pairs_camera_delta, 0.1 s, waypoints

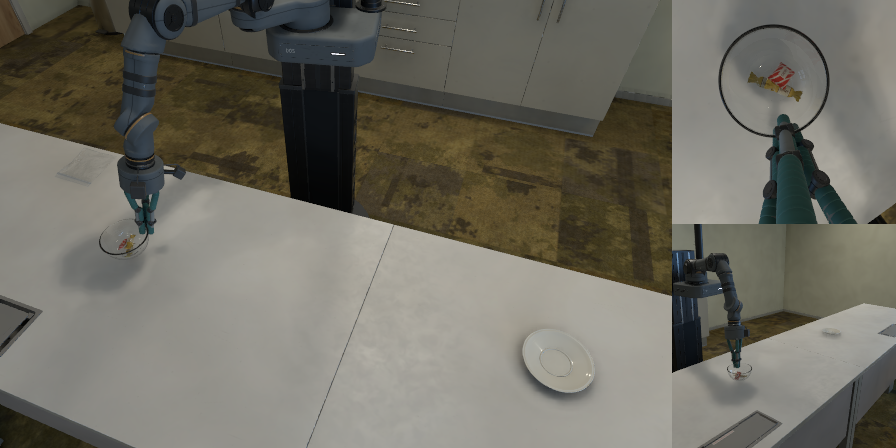R -487 11 1229, -17 77 61, -93 -34 16, 7. Base. Camera 975, -1 -69 -73

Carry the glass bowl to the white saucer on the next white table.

position x=+42 y=-10 z=-25 rotation rx=+0.3 ry=+0.0 rz=-0.4 grip=-2 | base forward=+0 left=+0 turn_left=+0.0
